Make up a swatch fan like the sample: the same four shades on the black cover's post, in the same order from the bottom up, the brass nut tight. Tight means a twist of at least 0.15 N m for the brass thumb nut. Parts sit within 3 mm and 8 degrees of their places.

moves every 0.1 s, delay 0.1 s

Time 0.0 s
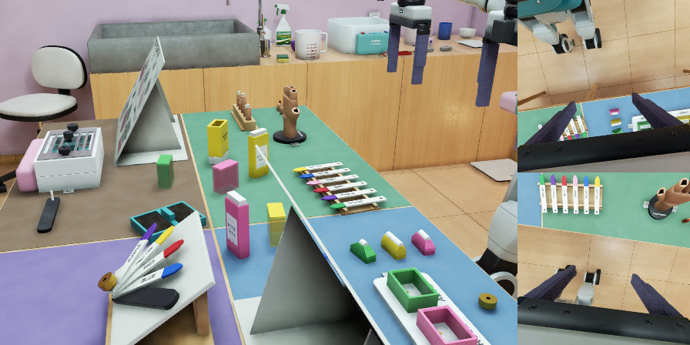C523 R590578578500600500480500598128e611522649 L610572476500600500521500402128e658515419

hold
B501500497
B505500491
B509500482
B514500472
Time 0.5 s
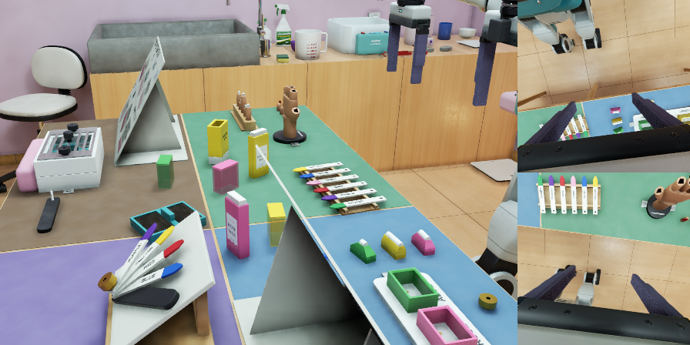C523 R590578580500600500481500598128e612522650 L607572477500600500519500402128e656515419

L499500501 B518499463
R500500501 B522499456
B526499448
B529499441
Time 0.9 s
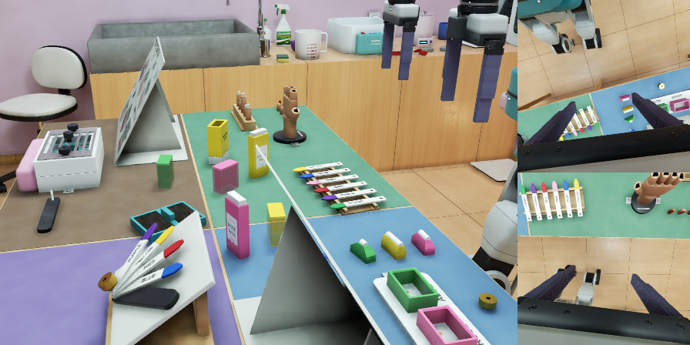C523 R586578591500600500493500600128e616522657 L591572487500600500507500400128e635515423

B532498435
L499500501 B535497430
R500501501 B537497426
R500501501 B538497423
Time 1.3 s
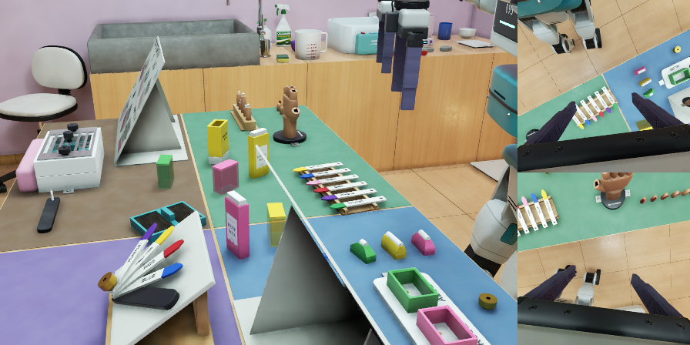C523 R584578611500600500513500599128e626522669 L567572508500600500487500401128e599515436

B539497420
B540497419
B540497419
B539497421
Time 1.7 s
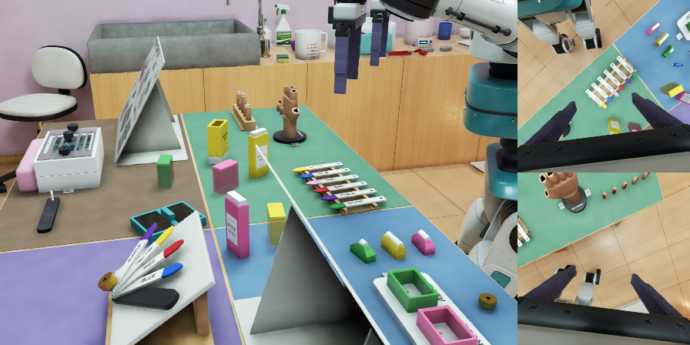C523 R586578634500600500537500593128e641522681 L545572539500600500463500407128e558515461

B538498423
L501500500 B537498426
B535498430
B532498435
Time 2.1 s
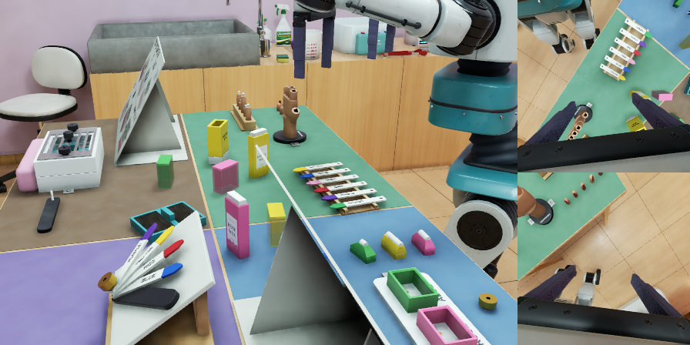C523 R592578656500600500557500582128e657522688 L531572572500600500443500418128e525515494

B528498441
B525498448
B522499456
L500500499 B518500464
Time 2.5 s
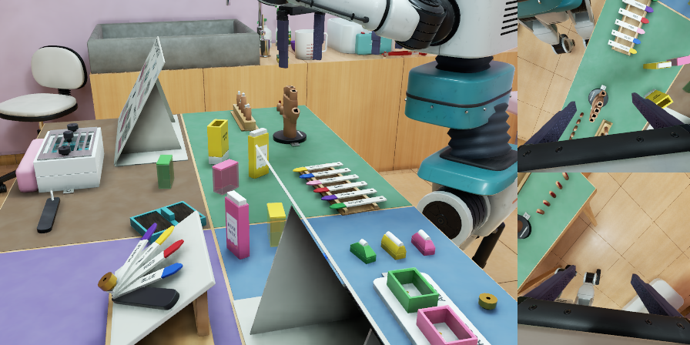C523 R601578671500600500571500571128e671522692 L526572599500600500429500429128e506515524

B514500472
R500499499 B509500481
B504500491
R499500499 L500500499
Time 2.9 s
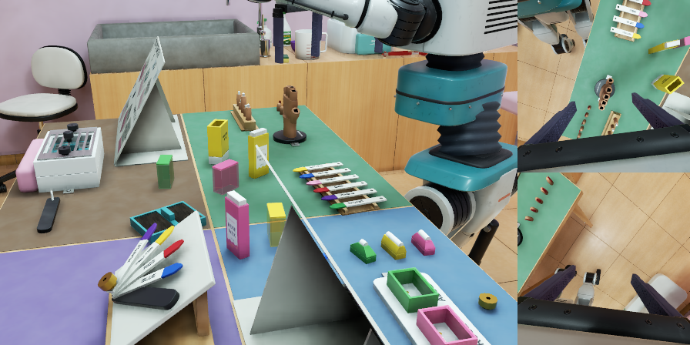C523 R606578676500600500576500565128e678522692 L525572610500600500424500435128e499515540

hold
hold
R500500501
hold
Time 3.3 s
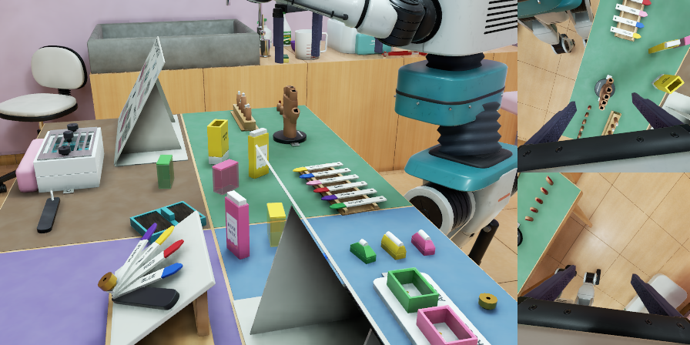C523 R605578676500600500576500565128e678522692 L525572610500600500424500435128e498515540

hold
L500500499500499500460
L498500498500497500460
L495501494500493500460
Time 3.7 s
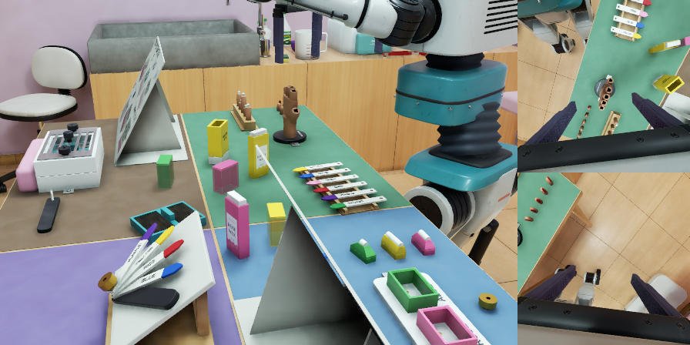C523 R605578676500600500576500565128e678522692 L525572610500600500425500434128e498515540

L488503485499482499500
L482504476499471499500
L477504470499463498460
L475505467499459498460
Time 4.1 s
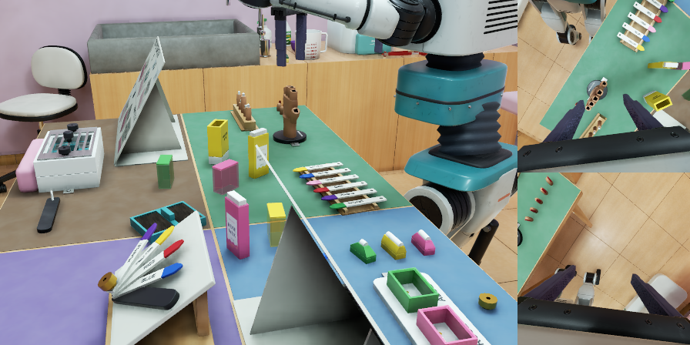C523 R605578676500600500576500565128e678522692 L519573602501600500450500413088e498517533

L474505467499458498460e506509460
L474505467499458498460
L474505467500458498460
L473505467500458498473
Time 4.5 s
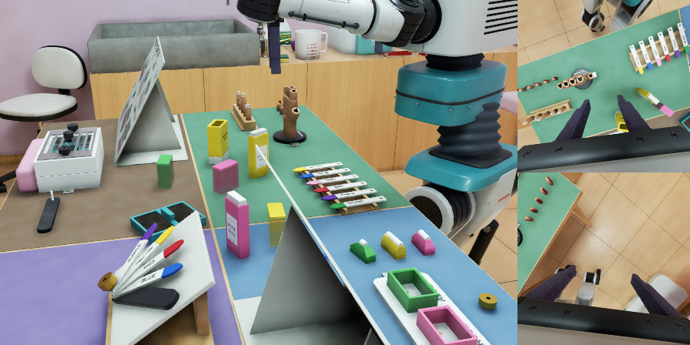C523 R605578676500600500576500565128e678522692 L508575588505600501512500401052e500522516

L473505467500458498500
L474505467500459499500
L473505468501459499500
L472505468501458499500
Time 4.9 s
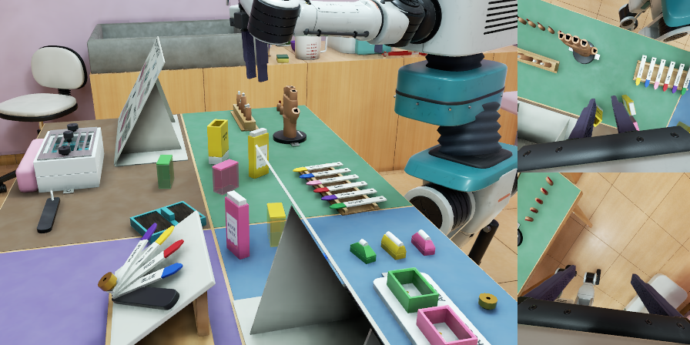C523 R605578676500600500576500565128e678522692 L496578573506600506569500427035e506530500

L473505467502458499500
L473505467502458500500
L472505467502458500500
L470505468502459500500
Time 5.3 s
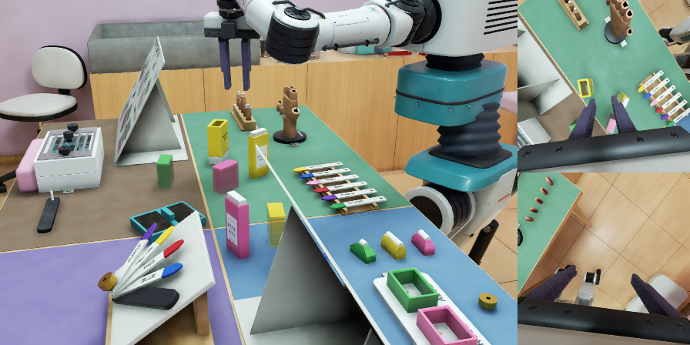C523 R605578676500600500576500565128e678522692 L484580559502599512599500483035e513537489

L466507471504462500500e514512487
L460507473506466502500e512511489
L453508476509471504500e511511491
L448509478511475506500
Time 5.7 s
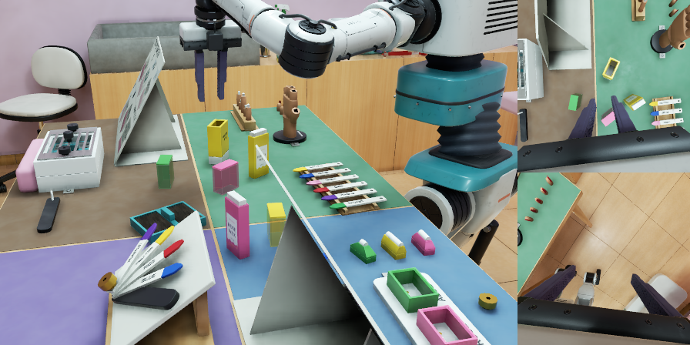C523 R605578676500600500576500565128e678522692 L468583546493598519592500538035e520542482

L445510480511476508500
L444510479510476509500
L443509479510477510500
L443508478509477511500e502504499
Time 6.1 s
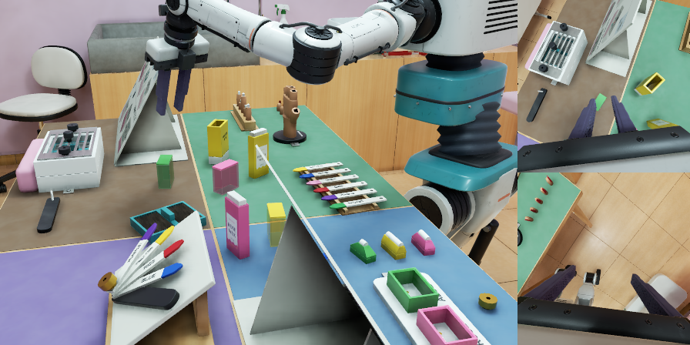C523 R605578676500600500576500565128e678522692 L444587537474592528572499569035e523544480

L443508477508476512500e501504500
L443507477507476513500e498500502
L443507477505477514500e494497505
L442507476504477514500
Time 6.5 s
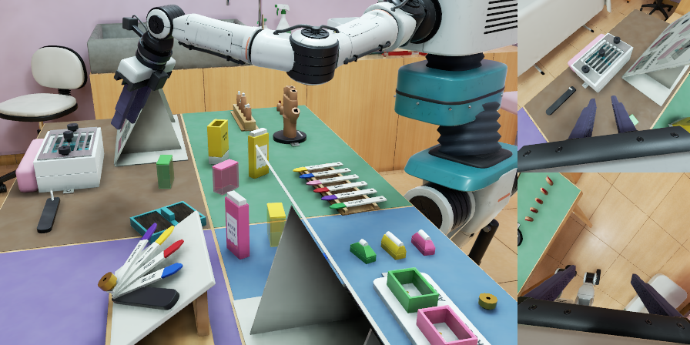C523 R605578676500600500576500565128e678522692 L419591526450583525543499590035e522545480

L443508476504477514500
L444507475503477515500
L449506476501478514500
L456505480500481512500
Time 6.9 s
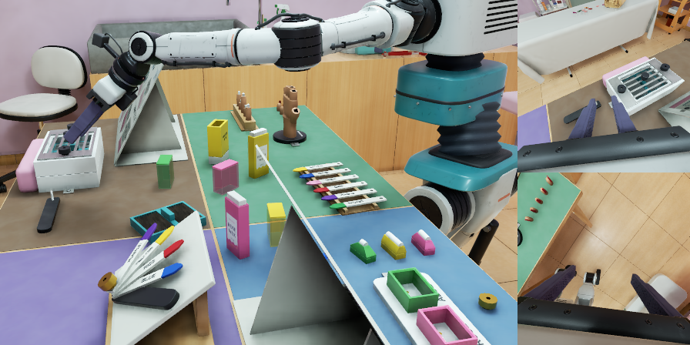C523 R605578676500600500576500565128e678522692 L395594515429570507510499600035e516540486

L470503488499488509500
L484501495499494505500
L493500499
hold
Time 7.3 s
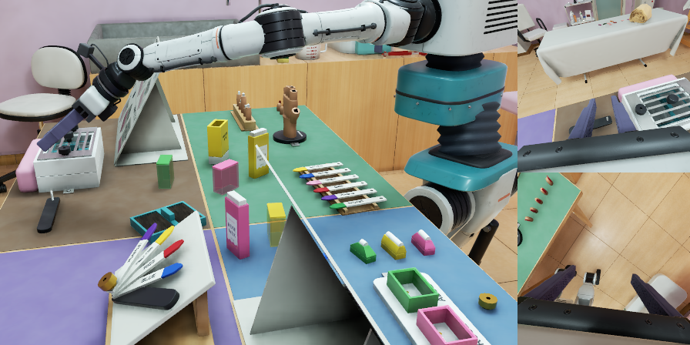C523 R605578676500600500576500565128e678522692 L384595510422562495493500600035e508537495

hold
hold
R500502500 L500502500
R500508500e500507500 L500508500e500508500
R500515500e500516500 L500515500e500516499
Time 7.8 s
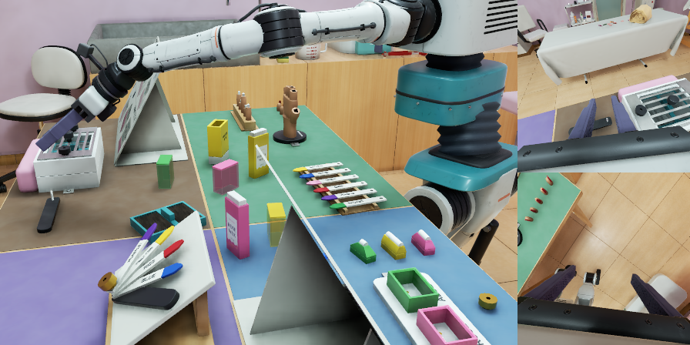C523 R605578676500600500576500565128e678522692 L384596510422562495494500600035e508537496

R500521500e500521500 L500522500e500521500
R500526500e500523500 L500526500e499521501
R500526500e500523500 L500526500e499521501
R500523500e500523500 L500522501e500522500
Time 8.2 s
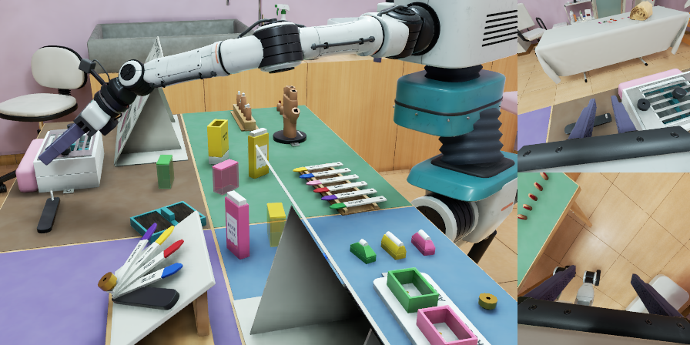C523 R605587676500600500576500565128e678530692 L384605510422562495494500600035e508545497

R500521500e500522500 L500520501e500522499
R500521500e500522500 L500521500e500522500
R500522500e500522500 L500522500e500522500
R500520500e500521500 L500520500e501522499
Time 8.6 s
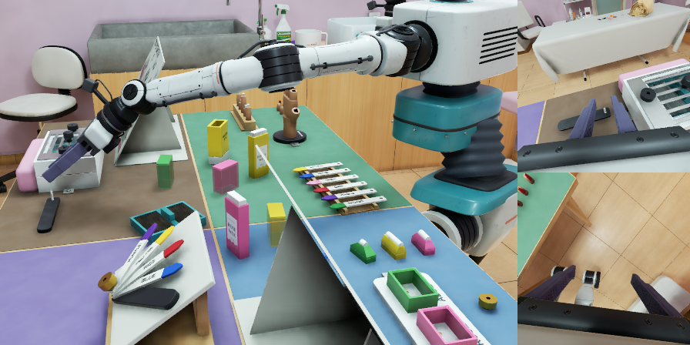C523 R605597676500600500576500565128e678540692 L384615510422562495494500600035e507554497

R500514500e500517500 L500514500e501520498
hold
L500501499500499500500
L500500500
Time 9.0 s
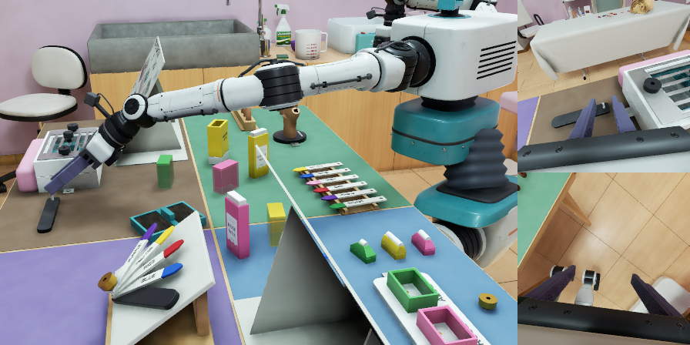C523 R605603676500600500576500565128e678547692 L384621510422562495494500600035e508562496

hold
hold
L499502499
L497505499
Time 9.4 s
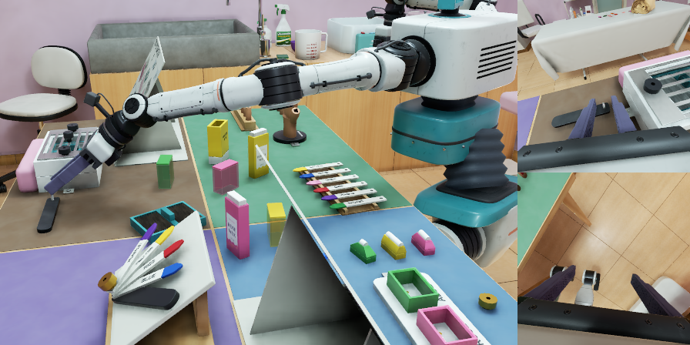C523 R605603676500600500576500565128e678547692 L384621510422562494493500600035e508562496

L495509499
L493511499500501501500
L494510498
L496507499
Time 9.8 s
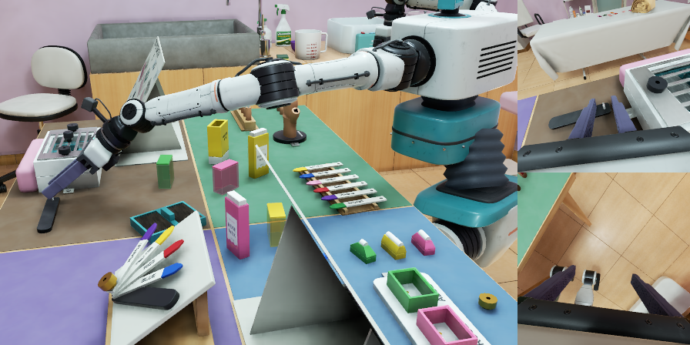C523 R605603676500600500576500565128e678547692 L382624509421561495493500600035e506562500

hold
hold
hold
L500500500500500500465
hold
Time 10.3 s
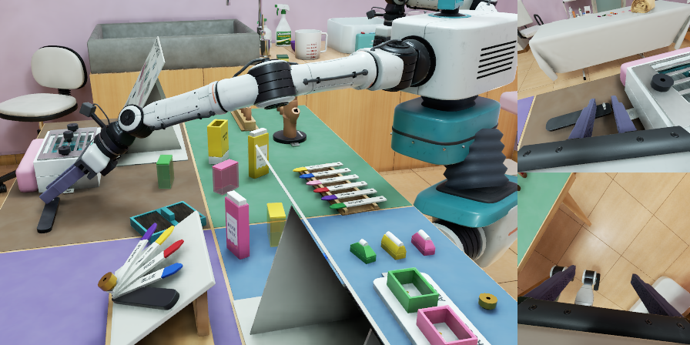C523 R605603676500600500576500565128e678547692 L381626509421561495494500600035e505562501

hold
hold
hold
hold
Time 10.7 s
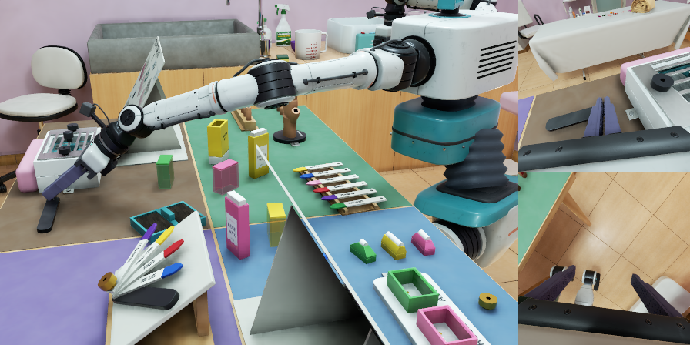C523 R605603676500600500576500565128e678547692 L381626509421561495494500600004e505562501

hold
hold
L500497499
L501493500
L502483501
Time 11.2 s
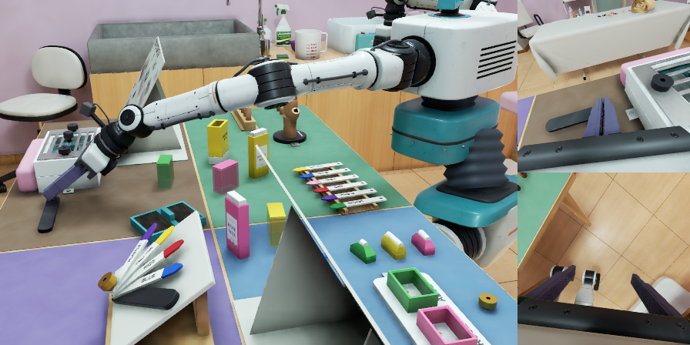C523 R605603676500600500576500565128e678547692 L381625509421561495494500600004e505562501

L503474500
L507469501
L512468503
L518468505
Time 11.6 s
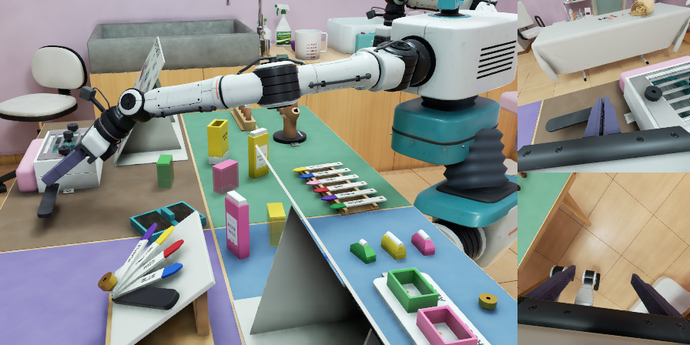C523 R605603676500600500576500565128e678547692 L382615509421561495494500600004e508561496

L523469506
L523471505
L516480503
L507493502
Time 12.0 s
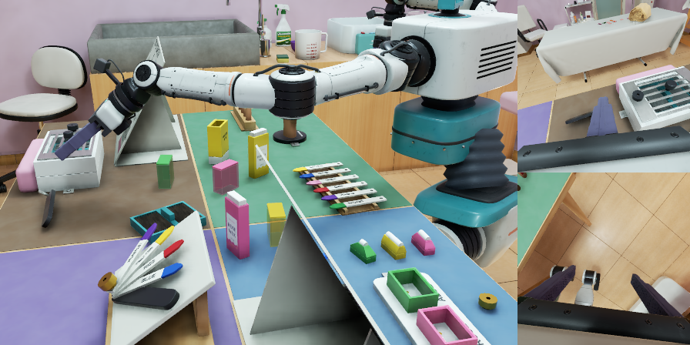C523 R605603676500600500576500565128e678547692 L391602512421561495494500600000e515564487

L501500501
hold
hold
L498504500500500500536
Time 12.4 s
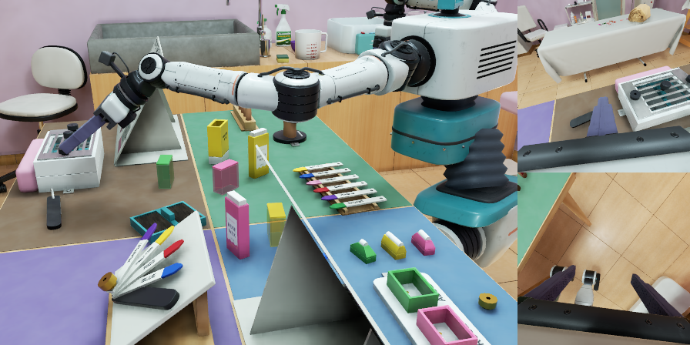C523 R605603676500600500576500565128e678547692 L393600512421561495494500600000e515564486

L495509499
L490520499
L485531499
L481536499
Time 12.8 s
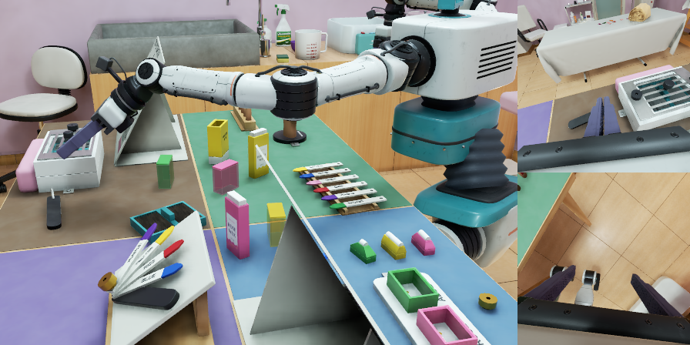C523 R605603676500600500576500565128e678547692 L391604512421561495494500600015e514564488

L481536499
L485530499
L489523499
L492518500
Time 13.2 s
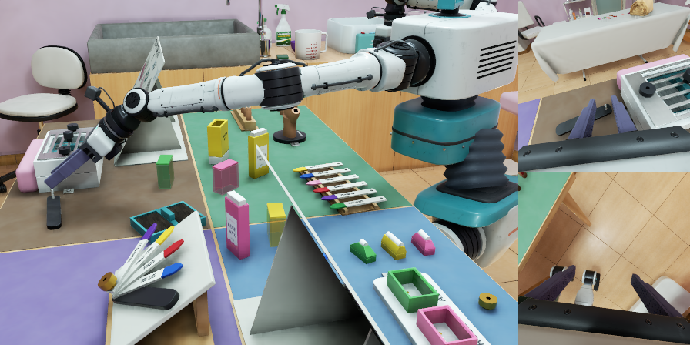C523 R605603676500600500576500565128e678547692 L383619511421561495494500600036e508562497

L494514500
L496509500
L498505499
L500502500
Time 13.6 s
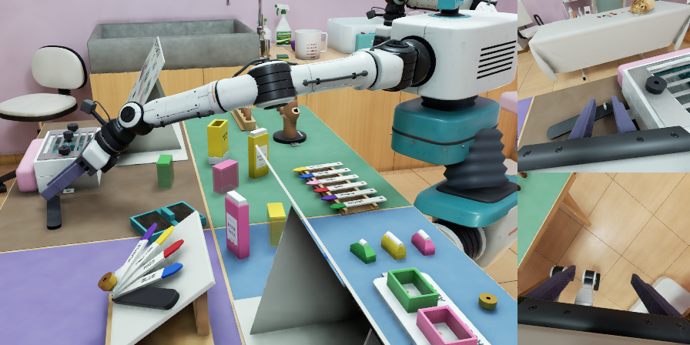C523 R605603676500600500576500565128e678547692 L380625511421561495494500600036e505563502

hold
hold
L500500500500499499464
hold
